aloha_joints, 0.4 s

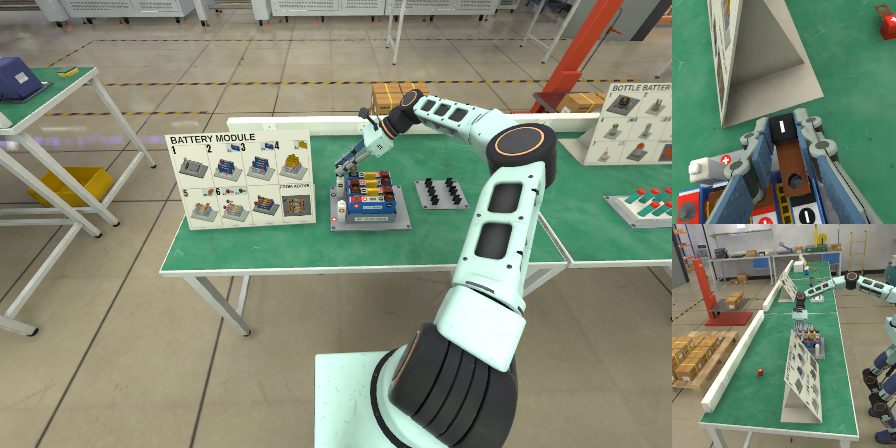R joints 37 73 62 63 -15 65 92, 669 86 944, 3 70 -71, 100 -3 1, 23. Torso joints 359. Base. Camera -4 132 1489, 62 -3 -78, -4 -100 0
[0.647, 1.282, 1.088, 1.100, -0.264, 1.134, 1.612, 0.17, 0.359, 0.000, 0.000, 0.000]

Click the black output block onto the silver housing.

[0.652, 1.286, 1.085, 1.106, -0.264, 1.129, 1.606, 0.09, 0.359, 0.000, 0.000, 0.000]
